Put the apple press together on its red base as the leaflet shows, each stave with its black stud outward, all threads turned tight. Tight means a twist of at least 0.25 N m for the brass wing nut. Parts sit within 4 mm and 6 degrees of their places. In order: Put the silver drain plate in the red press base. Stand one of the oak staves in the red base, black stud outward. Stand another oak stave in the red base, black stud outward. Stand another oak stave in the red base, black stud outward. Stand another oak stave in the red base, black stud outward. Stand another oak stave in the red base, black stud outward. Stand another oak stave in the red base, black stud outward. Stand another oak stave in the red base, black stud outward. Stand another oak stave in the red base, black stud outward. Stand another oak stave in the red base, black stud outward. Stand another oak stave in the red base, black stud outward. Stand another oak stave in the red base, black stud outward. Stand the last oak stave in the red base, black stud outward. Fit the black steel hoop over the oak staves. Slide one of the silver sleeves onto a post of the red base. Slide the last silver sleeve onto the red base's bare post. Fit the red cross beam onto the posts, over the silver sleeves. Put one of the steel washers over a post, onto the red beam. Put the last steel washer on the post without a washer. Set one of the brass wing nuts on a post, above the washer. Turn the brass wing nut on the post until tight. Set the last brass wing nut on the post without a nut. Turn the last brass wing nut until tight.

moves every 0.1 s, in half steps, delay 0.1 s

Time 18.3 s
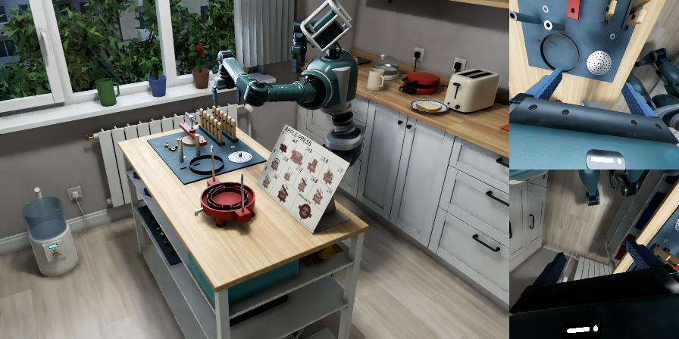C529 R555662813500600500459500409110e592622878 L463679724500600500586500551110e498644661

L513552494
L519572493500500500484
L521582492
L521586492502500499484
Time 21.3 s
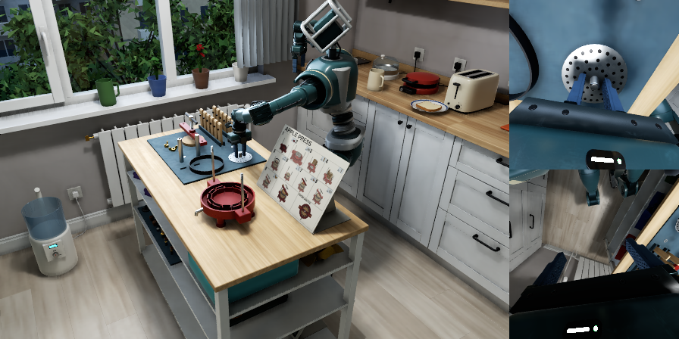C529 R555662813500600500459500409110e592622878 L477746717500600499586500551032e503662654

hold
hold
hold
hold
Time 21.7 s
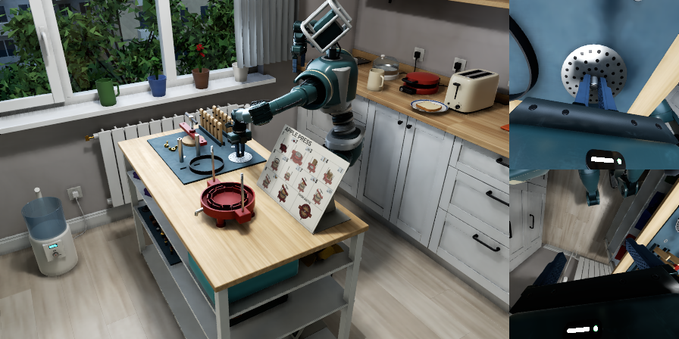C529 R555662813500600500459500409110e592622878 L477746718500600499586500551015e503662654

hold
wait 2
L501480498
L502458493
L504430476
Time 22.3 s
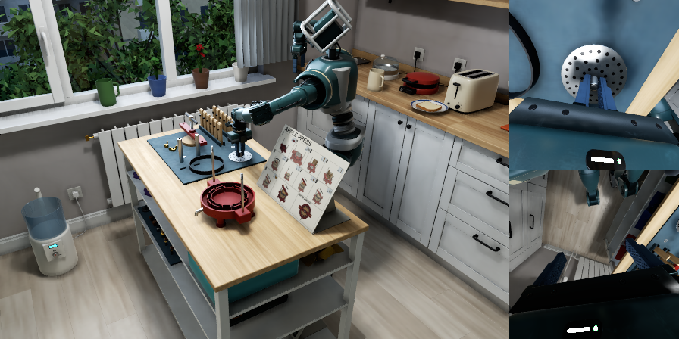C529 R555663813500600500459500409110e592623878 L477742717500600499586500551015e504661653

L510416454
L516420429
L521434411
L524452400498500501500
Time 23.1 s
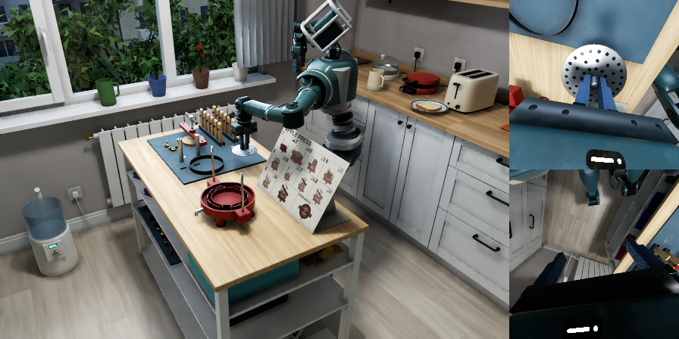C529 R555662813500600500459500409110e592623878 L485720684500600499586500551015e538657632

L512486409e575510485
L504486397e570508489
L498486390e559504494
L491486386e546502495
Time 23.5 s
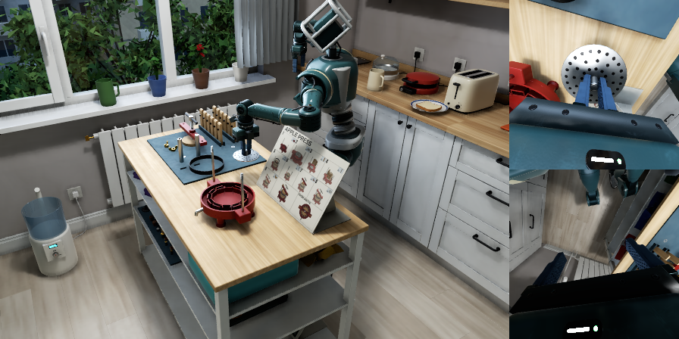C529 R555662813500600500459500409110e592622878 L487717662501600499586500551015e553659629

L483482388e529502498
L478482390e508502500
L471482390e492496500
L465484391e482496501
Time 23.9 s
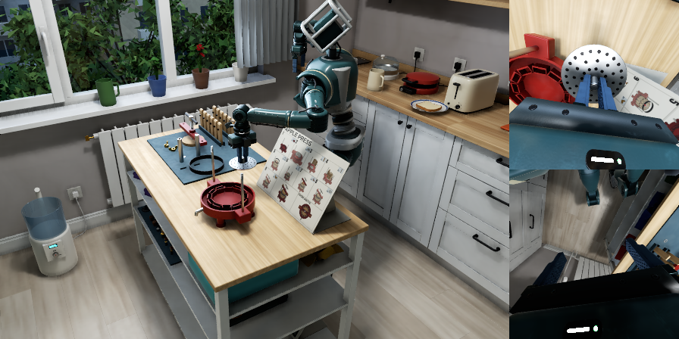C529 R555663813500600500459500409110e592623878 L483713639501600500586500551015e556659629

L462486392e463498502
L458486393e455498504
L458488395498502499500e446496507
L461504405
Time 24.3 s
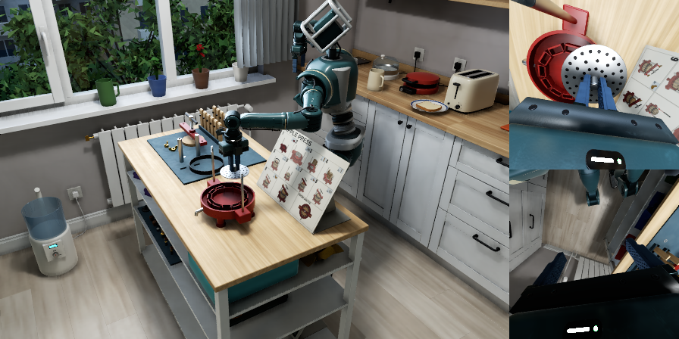C529 R555662813500600500459500409110e592622878 L475711616501600500586499551015e548658630

L467526418498500501500
L478550450
L488564480
L495556497
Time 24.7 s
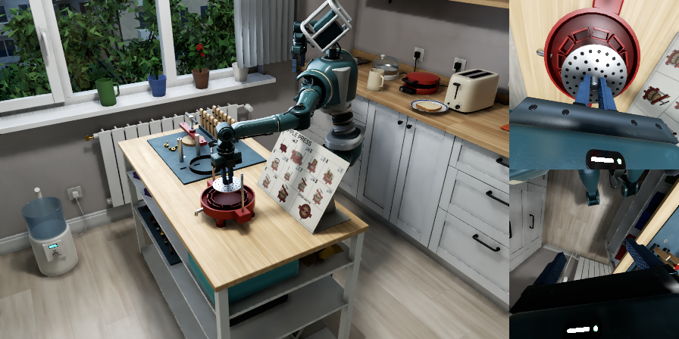C529 R555662813500600500459500409110e592623878 L471720604501600499586499551015e539658632

L498536501500500500500
L499516502
hold
L500500500
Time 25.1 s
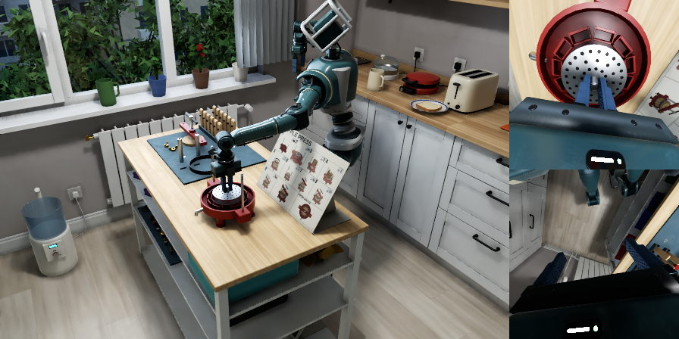C529 R555662813500600500459500409110e592622878 L471725604501600499586500551015e538658632

hold
L500500500
L500506500
L500514500
L500518500501500502500
L500518500
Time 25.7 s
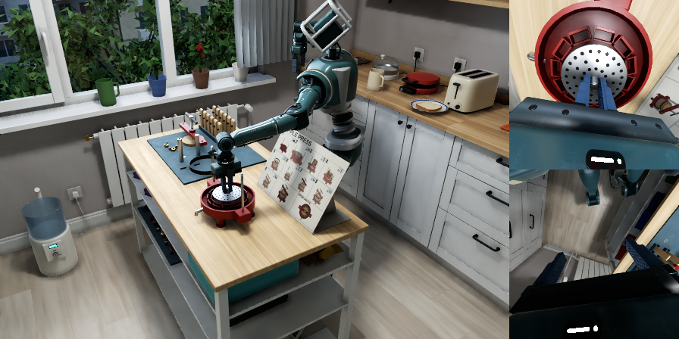C529 R555662813500600500459500409110e592622878 L470727604501600499586500551015e538658632

L500520500
L500524500
L500522500
L500518500
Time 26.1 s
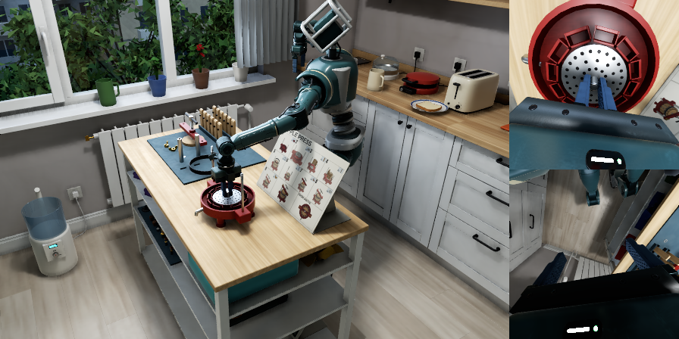C529 R555662813500600500459500409110e592622878 L470732604500600499586500551015e537658632

hold
hold
hold
L500500500500500500511
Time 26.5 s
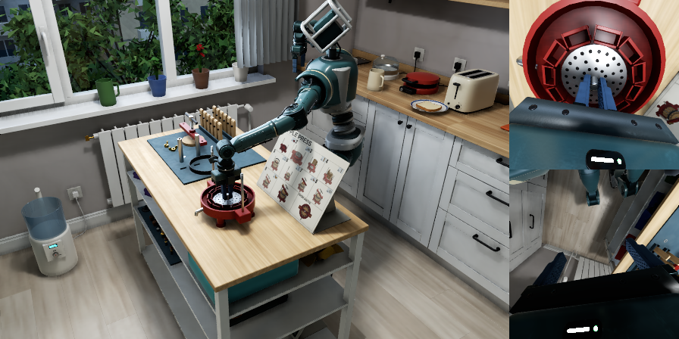C529 R555662813500600500459500409110e592622878 L470734604500600499586500551015e536658633

hold
hold
hold
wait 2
L500488500
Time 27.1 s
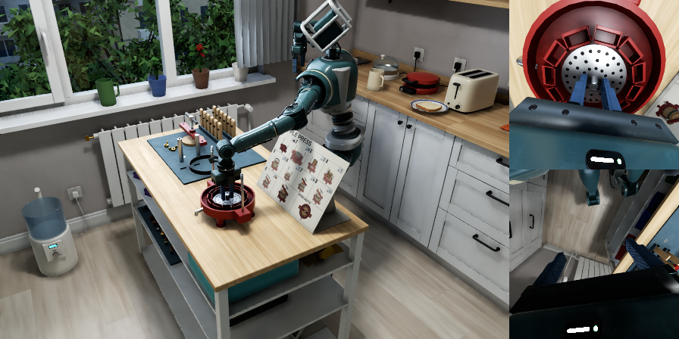C529 R555662813500600500459500409110e592622878 L470734604500600499586500551026e536658633

L500474500
L502456499e512504497
L500444500e515502496
L500452500e510502497
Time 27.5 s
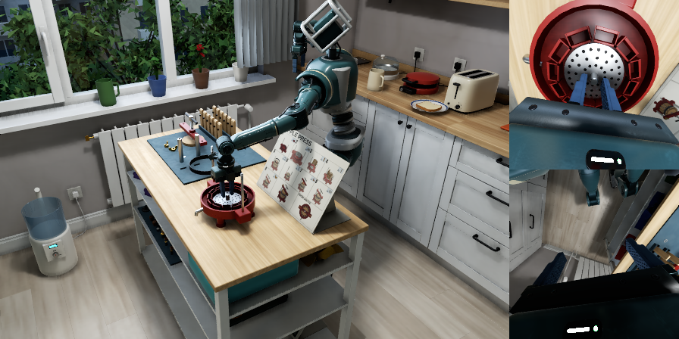C529 R555662813500600500459500409110e591622878 L470727604500600500586500551026e539658632

L502470499
L500486500
hold
hold
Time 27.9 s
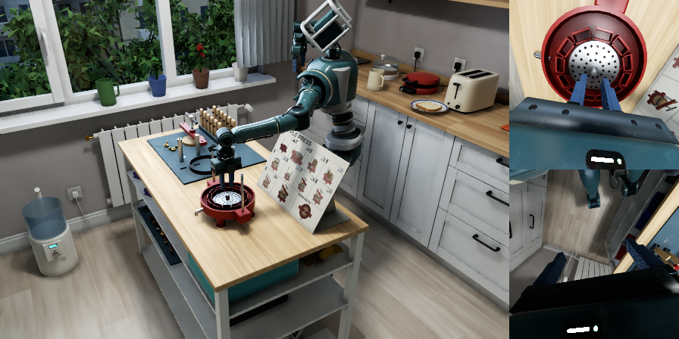C529 R555662813500600500459500409110e592622878 L470721604500600500586500551026e539658632

B501499501
B504496509
B509490522
B517483538
B523477552
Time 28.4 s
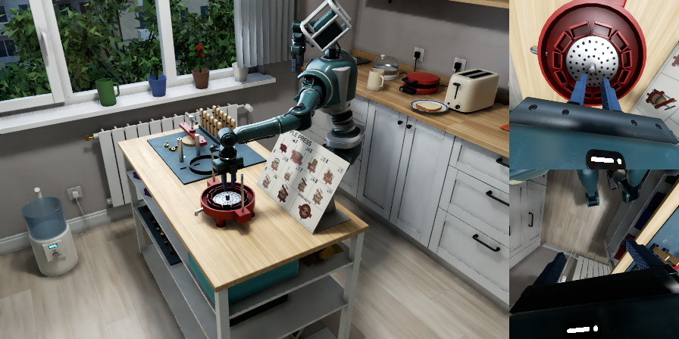C529 R552662815500600500463500407110e582622882 L476721602500600500584500554026e545658634

B528473563
B531470569
B533469571
B532470570
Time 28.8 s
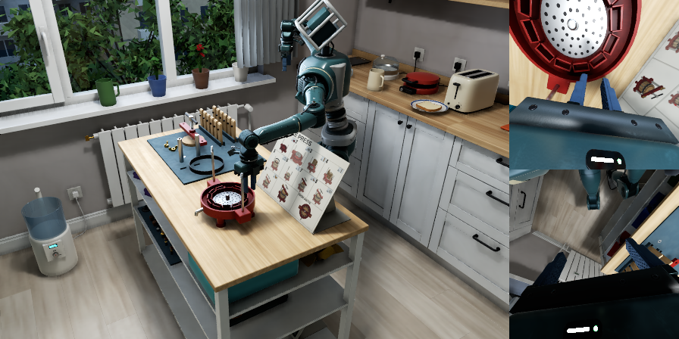C529 R534662821500600500481500402110e550622894 L500721598500600500572500569026e563658642

B529473564
B524477555
B518482542
B512489527
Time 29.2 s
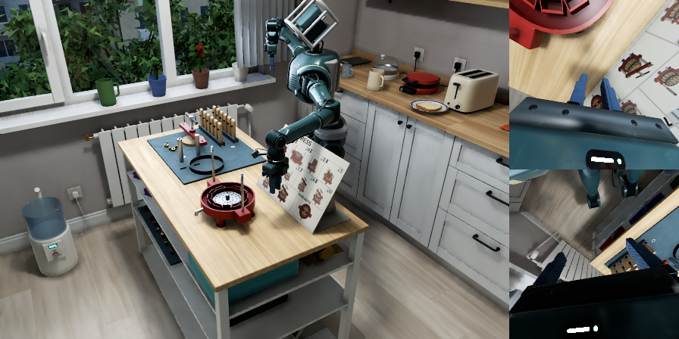C529 R516663824500600500499500400110e522622898 L523721598500600500559500581026e576658652

B505495512
hold
hold
hold
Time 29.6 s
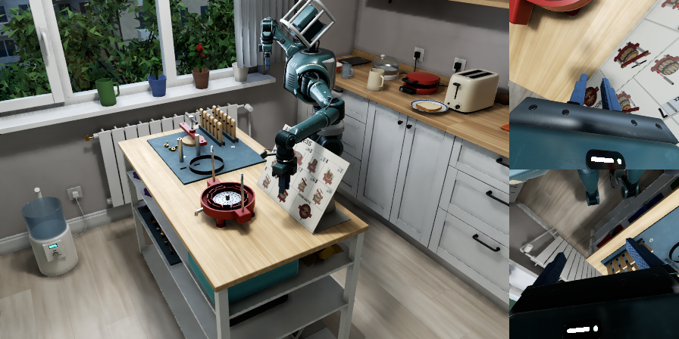C529 R513662824500600500502500400110e518622898 L527721598500600500556500583026e577658653

hold
hold
hold
L492498517
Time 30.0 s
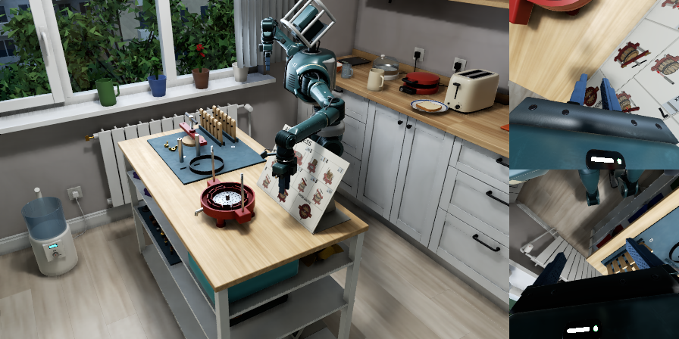C529 R513662824500600500502500400110e518622898 L527721598500600500556500583026e577658653

L480496539501502502500
L467494567503504503500
L456494589503506503500
L451492599503506503500
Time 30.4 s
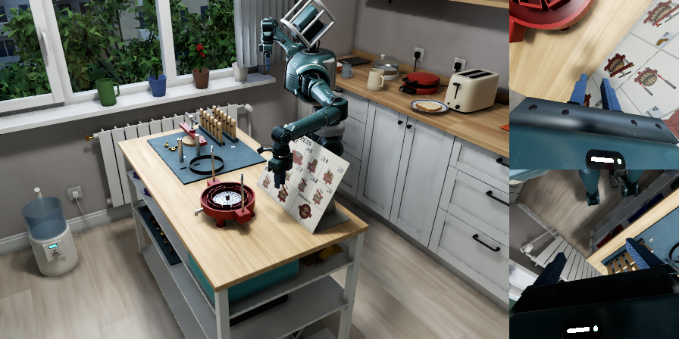C529 R513662824500600500502500400110e518622898 L520720611499600501558500581026e582658654

L448492604503506503500e509506504
L448492604504506505500
L446492604505506505500
L448492604505506503500
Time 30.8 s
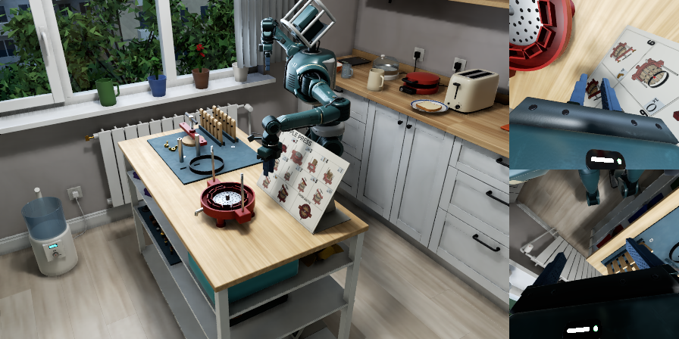C529 R513662824500600500502500400110e518622898 L509718633496600503562500579026e582658654

L446492604505508503500
L447492602504508505500
L448494604504506505500
L450494603505506505500
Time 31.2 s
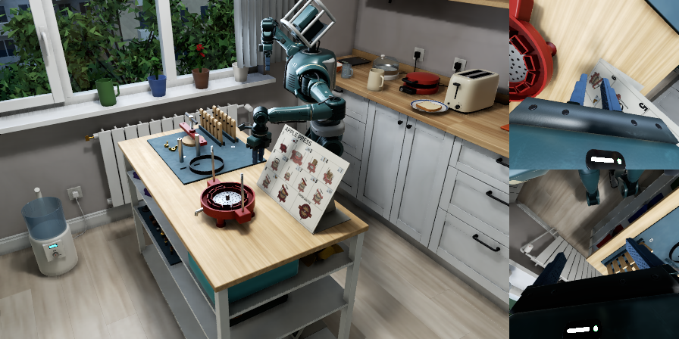C529 R513662824500600500502500400110e518622898 L498717655493600505566501576026e576657653

L447492602505506505500
L447492602505506503500
L450492603505506503500
L448492604505508503500
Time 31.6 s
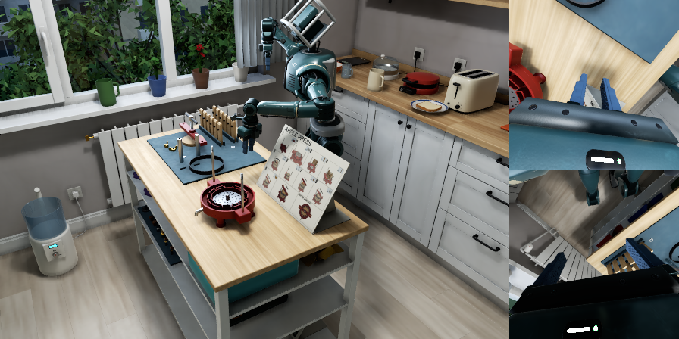C529 R513662824500600500502500400110e518622898 L486715677491599509569500573026e563657652

L447492602504508505500
Re501500502 L448492604504506505500e418492511
L449492601505506503500
L447490602505506503500
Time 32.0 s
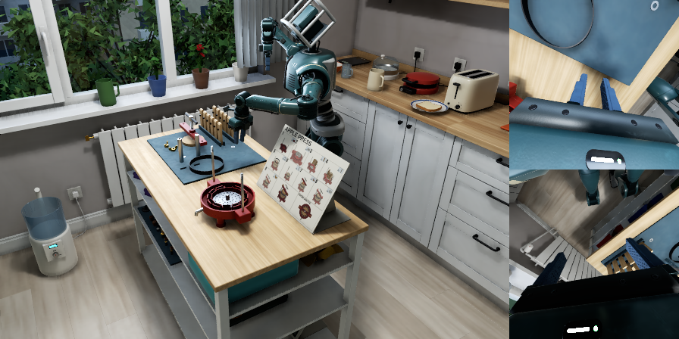C529 R513662824500600500502500400110e518622898 L475713698489599512572500569026e545656654

L447494602505506503500
L447492602504506505500
L450492603504506505500e412488543
L450492603505506505500
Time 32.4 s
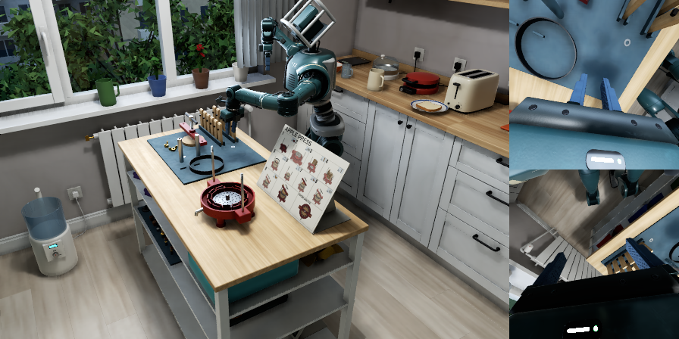C529 R513663824500600500502500400110e518622898 L463712721487598515575500566026e526654662

L447490602505506503500
L447492602505508503500
L447492602505508505500
L449492601504506505500
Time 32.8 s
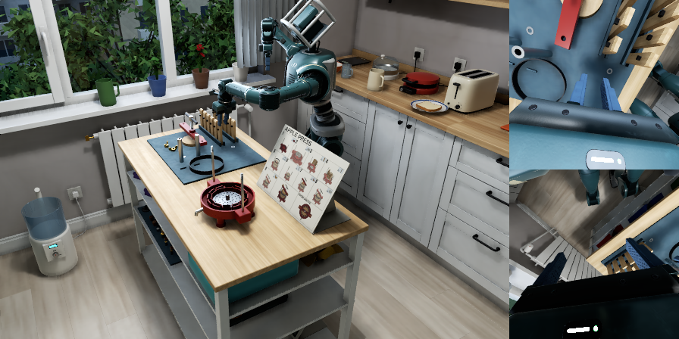C529 R513662824500600500502500400110e518623898 L452710742486597519579500562026e508653675

L450492603503506503500
L448492604505506503500
L447492602505506505500e447498585
L447492602505506505500e451496593
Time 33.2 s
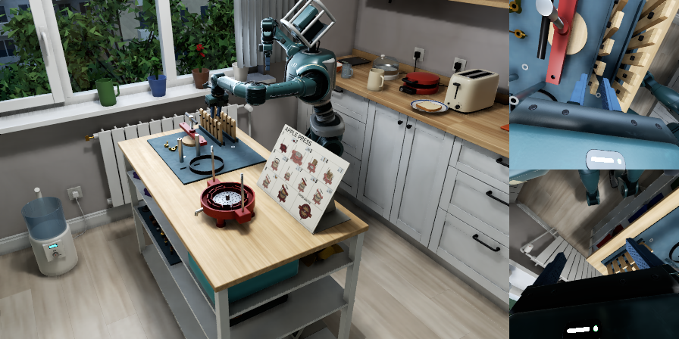C529 R513662824500600500502500400110e518622898 L441709764485596522581500558026e495653693

L447490602505506505500
L447492602505506505500
L446492602504506505500
L446494602503506503500
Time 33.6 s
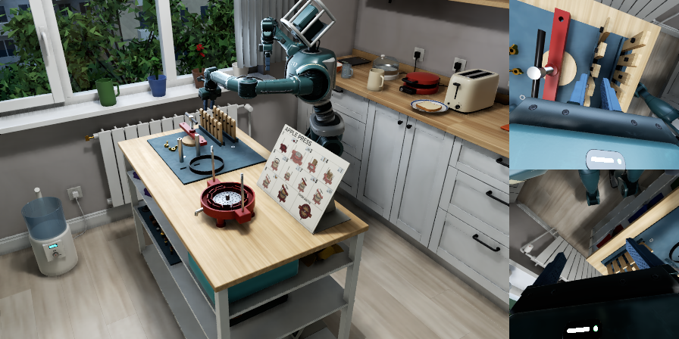C529 R513663824500600500502500400110e518622898 L430707786483595526584500555026e487654715

L449498599505506503500
L457514583503506503500
L465530562
L480534533501500504500
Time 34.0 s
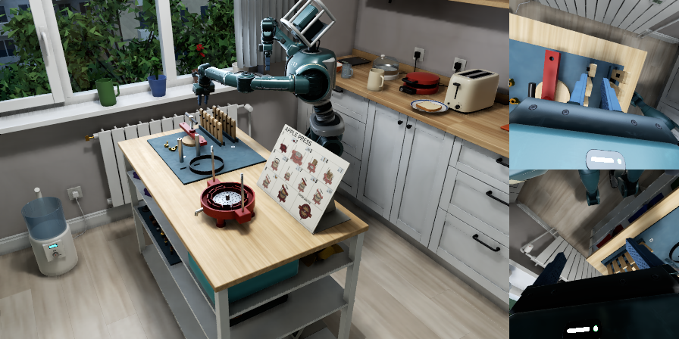C529 R513662824500600500502500400110e518622898 L421709804484595528586500551026e487657740

L491528511
L495516497501500502500
hold
hold
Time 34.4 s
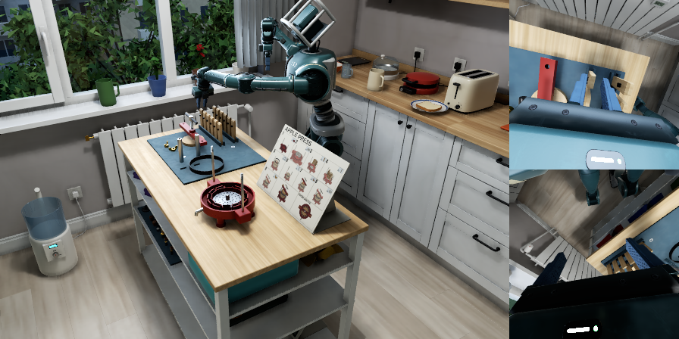C529 R513662824500600500502500400110e518622898 L420713806482594528586501551026e487659742

L499500498
L499504498
L497516497502500499500
L495528495
L495534495
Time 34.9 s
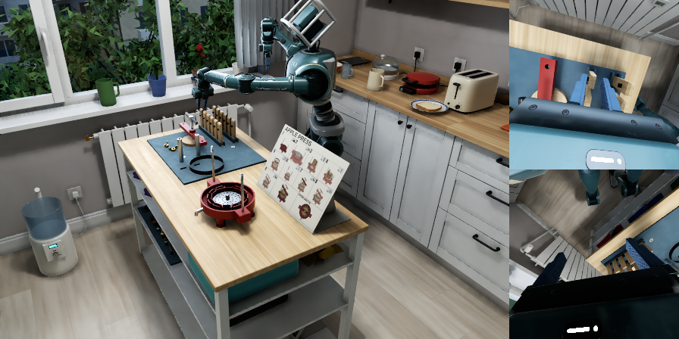C529 R513662824500600500502500400110e518622898 L419715805483594529586500551026e487661742

L499532498
L500520500
hold
hold
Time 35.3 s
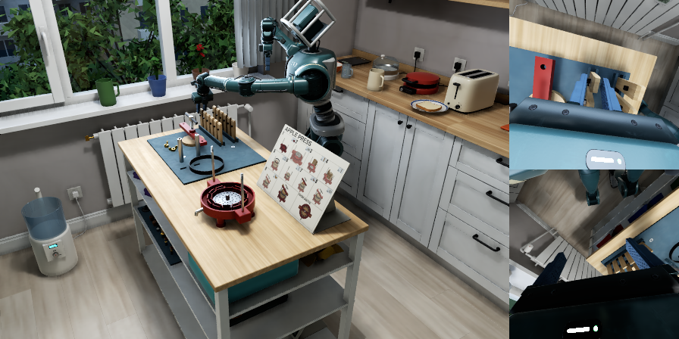C529 R513662824500600500502500400110e518622898 L419721805483594529586500551026e487663743

L500500500500500500474
hold
hold
hold
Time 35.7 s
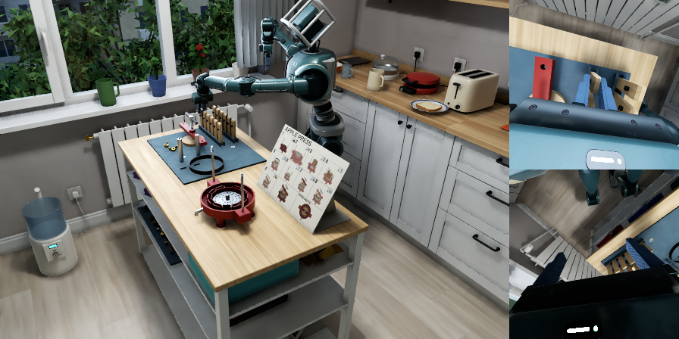C529 R513662824500600500502500400110e518622898 L419721805483594529586500551012e487663743

hold
hold
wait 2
L500482500
L500458500
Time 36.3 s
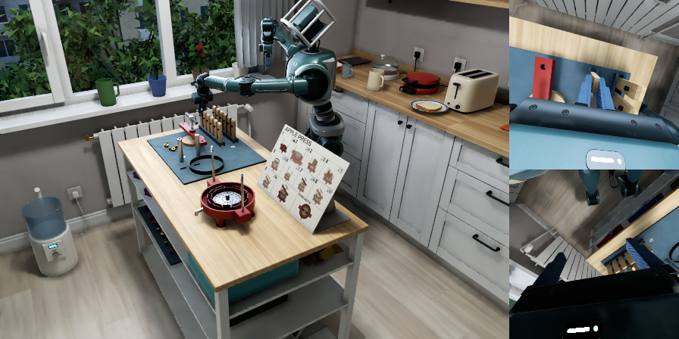C529 R513663824500600500502500400110e518622898 L419720805483594529586500551011e487662742

L500426500
L500402500
L500390500
L501388498
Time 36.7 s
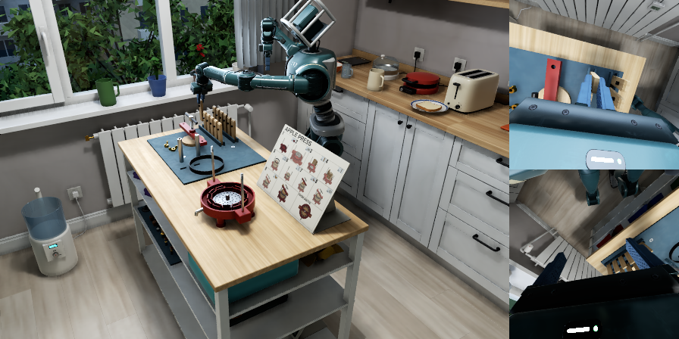C529 R513662824500600500502500400110e518622898 L419701805482594529586500551011e487653742

L504392491
L506402478500498500500
L514428444500492500500
L521454413500488500500
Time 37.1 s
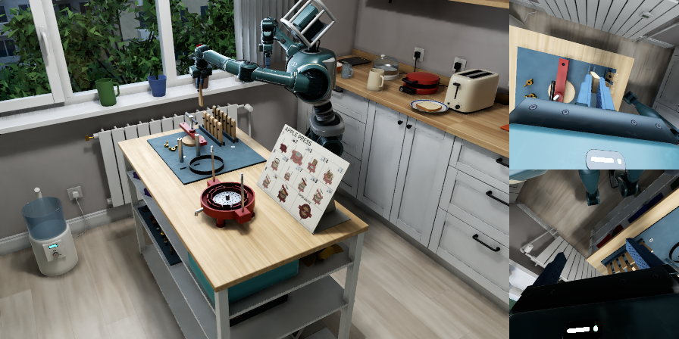C529 R513663824500600500502500400110e518622898 L421680799481594529585500553011e487642736

L526480393500482500500
L529496388499478498500
L531506388499476498500
L529510388499476498500
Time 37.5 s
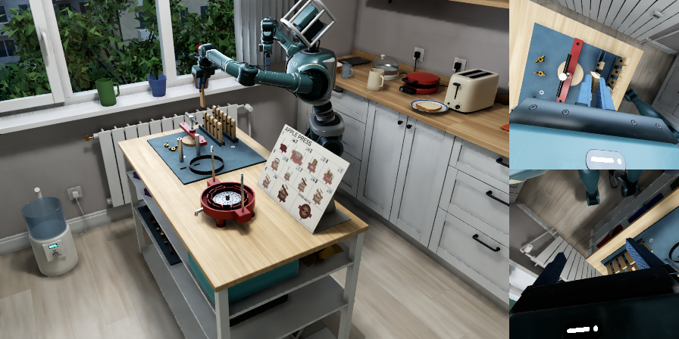C529 R513663824500600500502500400110e518622898 L426678776477594526576500565011e490641710

L529512388499476498500
L529510388499476498500
L529510388499476498500e550500411
L529508390500476500500
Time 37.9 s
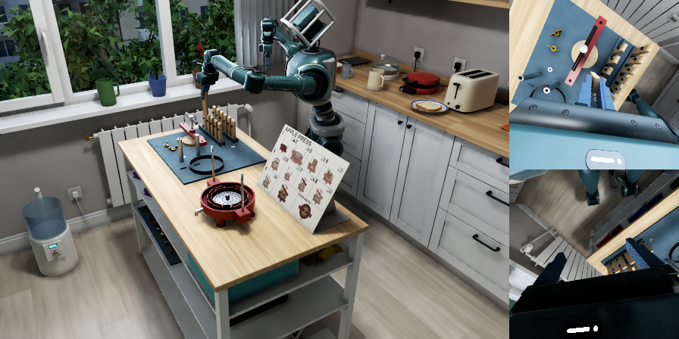C529 R513663824500600500502500400110e518622898 L433680753473594522563500578011e499642689

L529508390500476500500
L529508390499476498500
L529508388499476498500
L528506391498478501500
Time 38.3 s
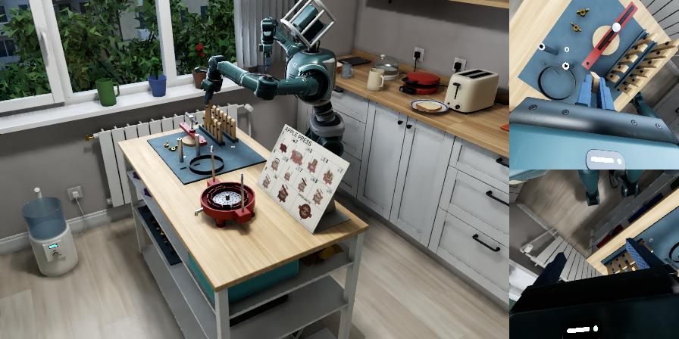C529 R513662824500600500502500400110e518622898 L439682729470594517548500588011e512644673

L529506390498478501500
L529508390499476498500
L528508391499476498500
L528508391500476500500
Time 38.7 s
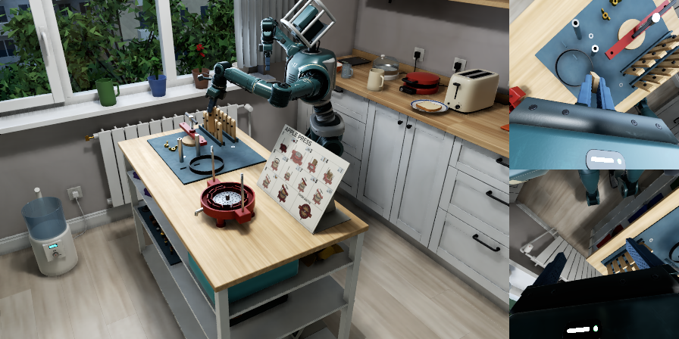C529 R513662824500600500502500400110e518623898 L446683706468594511532500595011e526648662

L529508388500476500500e568508467
L529508390500476500500
L529506390500476500500
L529506390498476499500
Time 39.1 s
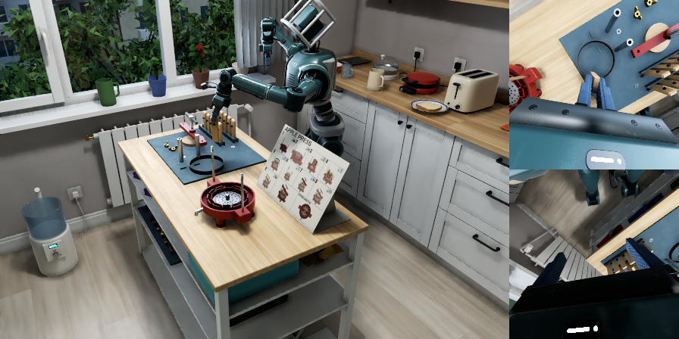C529 R513662824500600500502500400110e518622898 L452685682466594506515500599011e540650656

L529506388498476499500
L529508388500476500500
L529508390500476500500
L529506390498476501500
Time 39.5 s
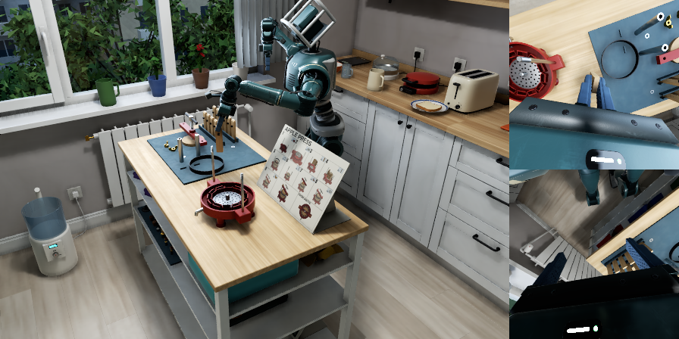C529 R513662824500600500502500400110e518622898 L459686658466594499498500600011e550653653

L529506390498476501500
L529508388500476500500
L529508388500478500500
L529506390500476500500
